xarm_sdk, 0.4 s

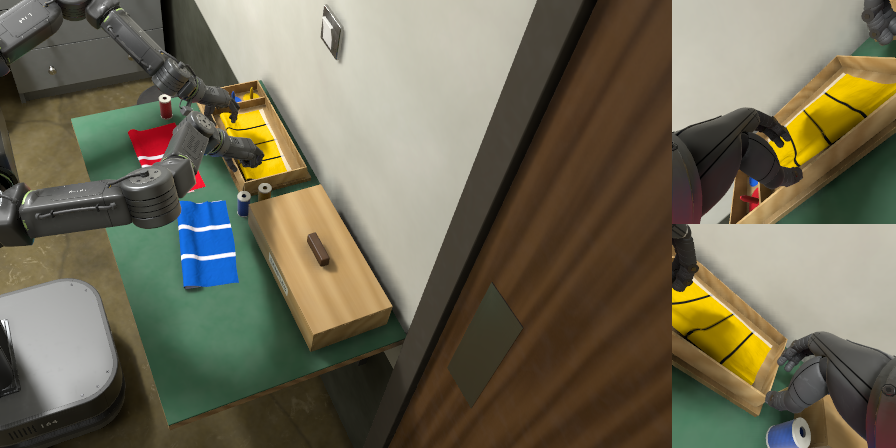R 626 -66 92, 15 0 -99, 99 -2 15, 36, tips 12 15 104, 20 64 105, 5 64 105, -8 33 55, -18 33 50. L 631 116 76, 15 0 -99, -99 3 -15, 37, tips 12 -15 104, 20 -64 106, 6 -64 105, -8 -34 54, -18 -34 48. Base. Camera 229 -1163 1335, 33 53 -78, 91 -41 11
right.set_servo_cartesian([626.1, -65.6, 91.9, 171.3, -0.2, 88.6])
right.set_gripper_position(384)
right.move_thumb(12.5, 14.9, 104.3)
right.move_index(20.0, 63.9, 104.8)
right.move_middle(5.0, 64.0, 104.7)
right.move_ring(-8.4, 33.3, 54.6)
right.move_little(-18.0, 32.7, 49.8)
left.set_servo_cartesian([631.5, 115.6, 76.1, -171.6, 0.2, -91.5])
left.set_gripper_position(385)
left.move_thumb(12.4, -14.7, 104.4)
left.move_index(20.3, -64.0, 105.5)
left.move_middle(5.7, -63.7, 105.1)
left.move_ring(-8.3, -34.1, 54.0)
left.move_little(-18.3, -33.6, 48.2)
base.move(0.0, 0.0, 0.0)

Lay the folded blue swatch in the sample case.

right.set_servo_cartesian([545.4, -148.6, 93.4, 175.0, -0.3, 84.5])
right.set_gripper_position(388)
right.move_thumb(12.4, 14.1, 104.2)
right.move_index(20.1, 64.8, 105.0)
right.move_middle(4.8, 63.7, 104.7)
right.move_ring(-8.4, 33.3, 54.7)
right.move_little(-17.6, 32.8, 49.8)
left.set_servo_cartesian([563.5, 31.9, 72.5, -174.8, 0.4, -95.6])
left.move_thumb(12.5, -14.2, 104.1)
left.move_index(20.4, -64.4, 105.2)
left.move_middle(5.7, -64.3, 105.0)
left.move_ring(-8.3, -34.1, 54.3)
left.move_little(-18.2, -33.6, 49.1)
base.move(-0.1, -0.2, 0.0)
